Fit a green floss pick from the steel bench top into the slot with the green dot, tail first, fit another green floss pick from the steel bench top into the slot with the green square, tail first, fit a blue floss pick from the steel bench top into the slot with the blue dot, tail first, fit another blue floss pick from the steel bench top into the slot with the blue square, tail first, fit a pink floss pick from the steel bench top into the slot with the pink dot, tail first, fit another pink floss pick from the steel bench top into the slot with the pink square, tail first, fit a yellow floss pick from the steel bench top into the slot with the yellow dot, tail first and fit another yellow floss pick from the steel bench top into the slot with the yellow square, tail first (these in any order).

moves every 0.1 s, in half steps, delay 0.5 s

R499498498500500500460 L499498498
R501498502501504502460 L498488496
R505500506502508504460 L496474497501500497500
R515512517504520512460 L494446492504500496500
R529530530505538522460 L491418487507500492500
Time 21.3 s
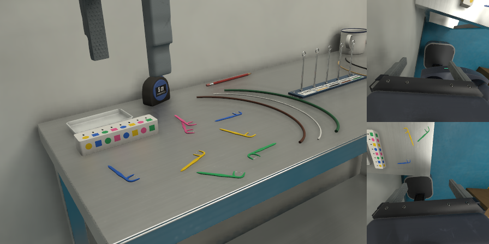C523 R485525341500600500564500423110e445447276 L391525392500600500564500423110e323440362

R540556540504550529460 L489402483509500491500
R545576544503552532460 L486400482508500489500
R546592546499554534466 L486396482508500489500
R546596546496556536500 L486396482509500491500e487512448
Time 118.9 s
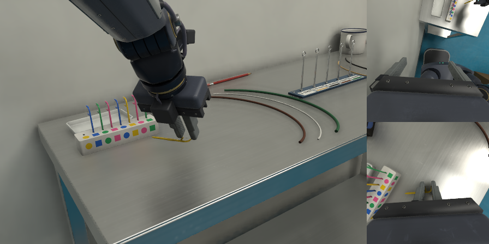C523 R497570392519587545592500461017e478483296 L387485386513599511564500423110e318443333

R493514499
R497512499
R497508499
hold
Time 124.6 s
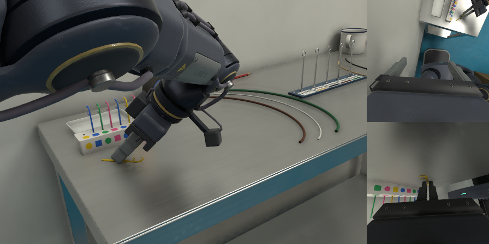C523 R468574383431570515478500402005e483506305 L387485386513598511564500423110e318443333

R496464500503500496500
R495452503504498491500
R491446505511496481500
R486444507517494471500
R480446510521492458500e479418468
R477446516526488444500e467408470
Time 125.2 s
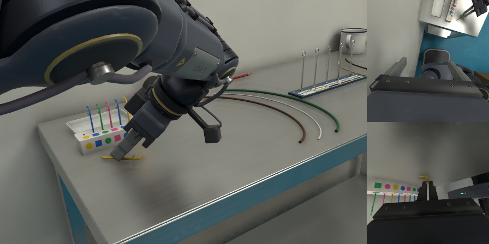C523 R468571383432571516478501402005e483503304 L387485386513598511564500423110e318443333

R473446518526484435500
R471450519525482429500
R469466518520480429500
R469482518515480427500
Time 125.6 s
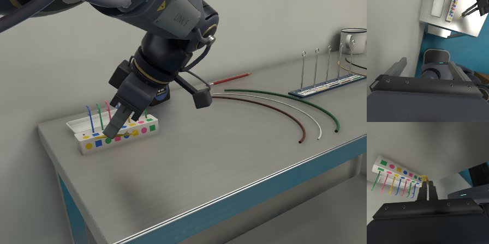C523 R465560384446582521484515402005e480489299 L387485386513599511564500423110e318443333

R471494519508480427500
R471496519503480427500e405448552
R471498519500482428500e406464561
R472500516496484430500e406480568
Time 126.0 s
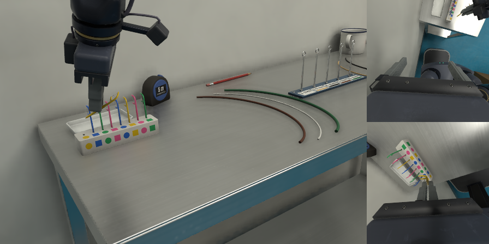C523 R461551388482593531505533406005e471472296 L387485386513599511564500423110e318443333

R476508514493488438500
R481516512494492449500
R488530508495496464500
R493542504495498478500
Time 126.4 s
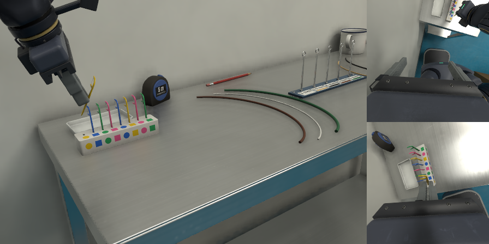C523 R454550393530588537539524411005e447456306 L387485386513599511564500423110e318443333

R498536501
R499522498500500496500
hold
R498502496
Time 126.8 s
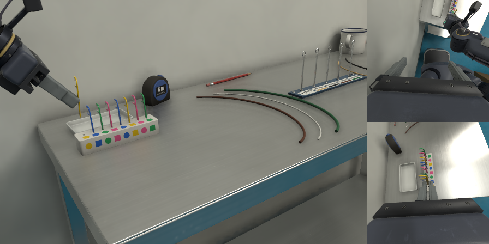C523 R450554396558573536550503413005e433457320 L387485386513599511564500423110e318443333

hold
R499500498
hold
hold
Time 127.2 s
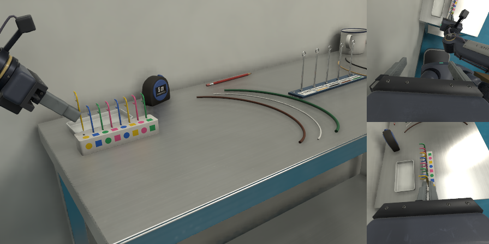C523 R449559396562570536550500414005e431460325 L387485386513598511564500423110e318443333

hold
hold
R499502498
R499506498501498502500
R499508498
R501508497
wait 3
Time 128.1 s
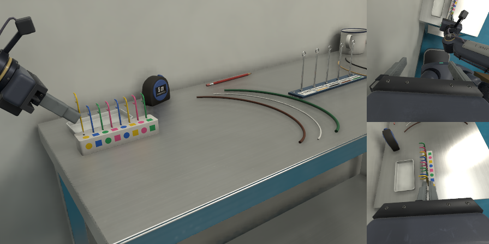C523 R449560396561570536550500413005e431460325 L387485386513598511564500423110e318443333

R498508496
R499516498
R499522498
R499518498
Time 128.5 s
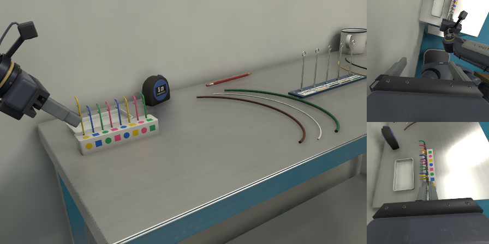C523 R450562396561571536551501414005e431461326 L387485386513598511564500423110e318443333

R499514498
R499508498
hold
hold
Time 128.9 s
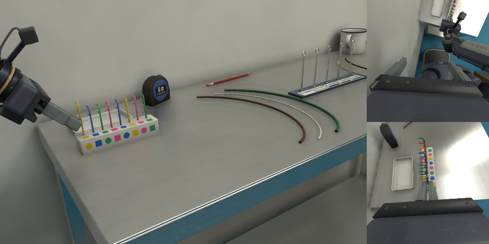C523 R450564396561571536551500414005e431462327 L387485386513598511564500423110e318443333

R499500498500500500511
hold
hold
hold
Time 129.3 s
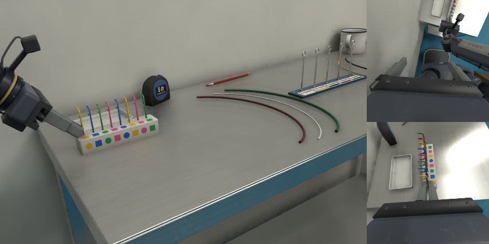C523 R449567396561571536551500414005e431464329 L387485386513598511564500423110e318443333

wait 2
R494492492500500500524
R487482488
R485464488
R487454484
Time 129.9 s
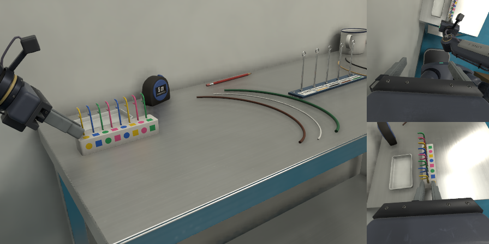C523 R449567396561571536551500414016e431464329 L387485386513598511564500423110e318443333

R497448477
R508448467
R520446452
R526448437
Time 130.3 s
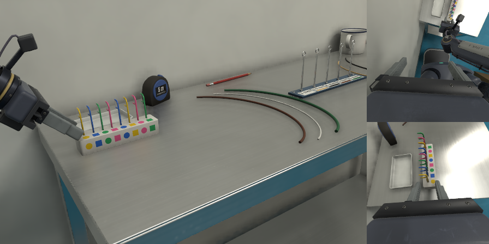C523 R448565395561571536551500414040e430461327 L387485386513598511564500423110e318443333

R530454431
R530462431
R525478443
R519490454
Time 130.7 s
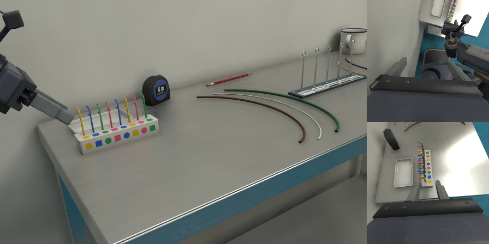C523 R448554389561571536551500414040e431454316 L387485386513598511564500423110e318443333

R510498475
R504498487
hold
hold
